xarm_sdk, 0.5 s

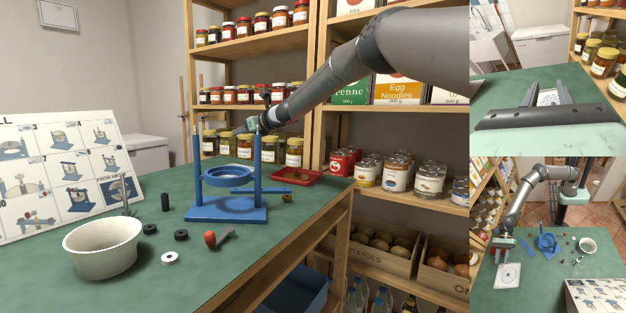R 758 -491 174, 94 -8 -34, -8 -100 0, 36. Base. Camera 166 212 292, 65 -73 -22, -75 -66 -2
arm.set_servo_cartesian([758.4, -490.7, 173.9, 179.8, -69.9, -4.6])
arm.set_gripper_position(277)
base.move(0.0, 0.0, 0.0)

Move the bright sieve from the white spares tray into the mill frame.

arm.set_servo_cartesian([773.9, -497.0, 163.8, 180.7, -73.9, -11.5])
base.move(-0.2, 0.0, 0.0)
